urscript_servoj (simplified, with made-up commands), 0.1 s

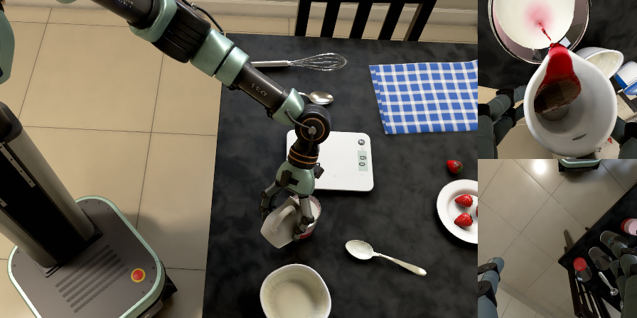R joints 55 0 57 0 -112 -90, 657 -236 402, 0 0 -100, 0 100 0, 126, tips 0 -75 146, 12 74 147, -12 74 147. L joints 7 35 58 -100 69 -40, 477 397 143, 31 -57 -76, 93 1 37, 65, tips 0 42 146, 12 -40 147, -12 -40 147. Torso joints 918. Camera 699 64 1182, -34 31 -89, 67 74 0
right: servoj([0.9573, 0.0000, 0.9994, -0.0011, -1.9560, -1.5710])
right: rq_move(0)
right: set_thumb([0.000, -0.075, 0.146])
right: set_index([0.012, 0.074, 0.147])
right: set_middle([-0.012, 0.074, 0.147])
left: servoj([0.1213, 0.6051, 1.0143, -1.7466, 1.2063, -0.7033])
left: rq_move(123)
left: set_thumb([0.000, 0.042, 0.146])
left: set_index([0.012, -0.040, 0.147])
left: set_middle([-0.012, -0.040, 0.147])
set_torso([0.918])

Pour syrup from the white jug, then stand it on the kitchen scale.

right: servoj([0.9566, 0.0004, 1.0004, -0.0007, -1.9560, -1.5711])
left: servoj([0.0442, 0.6182, 1.2204, -1.8979, 1.1617, -0.5367])
left: rq_move(153)
left: set_thumb([0.000, 0.018, 0.141])
left: set_index([0.012, -0.020, 0.143])
left: set_middle([-0.012, -0.019, 0.143])
